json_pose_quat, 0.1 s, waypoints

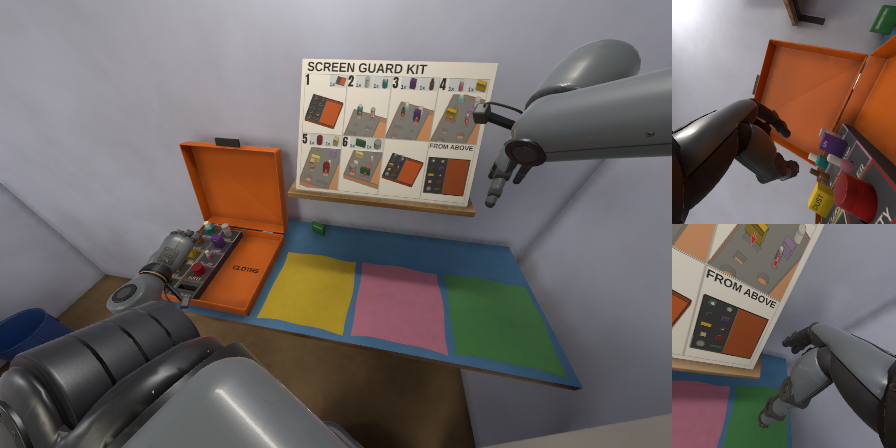R 629 5 377, 0 0 -100, 100 0 0, 96, tips 17 -13 122, 29 106 123, 6 107 125, -18 107 121. L 250 674 131, 47 70 -53, -75 0 -66, 24, tips 16 -19 124, 26 -74 125, 6 -44 75, -13 -40 67. Base. Head 35 42. Camera 119 48 628, 61 43 -67, 57 -82 0
{"right": {"position": [0.629, 0.005, 0.377], "rotation": [0.000, 0.707, 0.707, 0.000], "gripper": 0.096, "thumb": [0.017, -0.013, 0.122], "index": [0.029, 0.106, 0.123], "middle": [0.006, 0.107, 0.125], "ring": [-0.018, 0.107, 0.121]}, "left": {"position": [0.250, 0.674, 0.131], "rotation": [0.484, -0.705, 0.518, 0.019], "gripper": 0.024, "thumb": [0.016, -0.019, 0.124], "index": [0.026, -0.074, 0.125], "middle": [0.006, -0.044, 0.075], "ring": [-0.013, -0.040, 0.067]}, "base": [0.000, 0.000, 0.000], "head": [0.610, 0.733]}

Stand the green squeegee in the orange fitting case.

{"left": {"position": [0.270, 0.664, 0.136], "rotation": [0.478, -0.736, 0.480, -0.005], "gripper": 0.023, "middle": [0.006, -0.044, 0.074], "ring": [-0.013, -0.040, 0.066]}, "head": [0.605, 0.733]}
